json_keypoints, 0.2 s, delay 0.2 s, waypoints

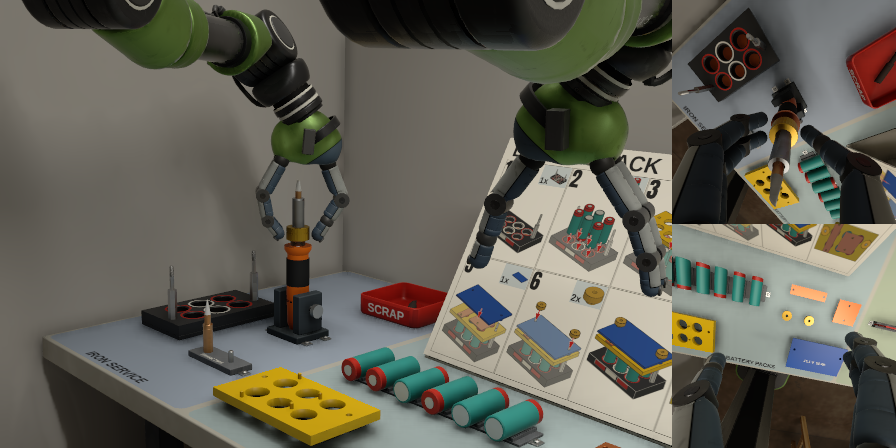R 518 22 1002, 4 2 -100, 44 -90 0, 126, tips 0 -75 146, 12 74 147, -12 74 147. L 546 494 946, -8 4 -100, 88 -47 -9, 36, tips 0 27 145, 12 -26 146, -12 -26 146. Base. Camera -47 -471 1178, 55 81 -20, 83 -56 1
{"right": {"points": [513.2, 19.5, 1122.0, 486.0, 87.4, 1002.1, 550.6, -43.6, 1002.2], "thumb": [0.0, -74.8, 145.6], "index": [11.5, 73.6, 146.7], "middle": [-11.5, 73.6, 146.7]}, "left": {"points": [556.3, 488.7, 1065.4, 570.7, 480.5, 943.3, 521.8, 506.6, 948.5], "thumb": [0.0, 27.0, 145.4], "index": [11.5, -26.1, 146.4], "middle": [-11.5, -25.5, 146.2]}, "base": [0.0, 0.0, 0.000]}

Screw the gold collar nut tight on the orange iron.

{"right": {"points": [512.8, 19.5, 1121.8, 485.7, 87.5, 1001.9, 550.3, -43.5, 1002.0]}, "left": {"points": [557.6, 495.1, 1065.8, 575.4, 497.2, 943.9, 520.2, 489.7, 948.5], "thumb": [0.0, 27.1, 145.0], "index": [11.5, -27.1, 146.3], "middle": [-11.5, -25.6, 146.2]}, "base": [0.3, 0.0, 0.000]}
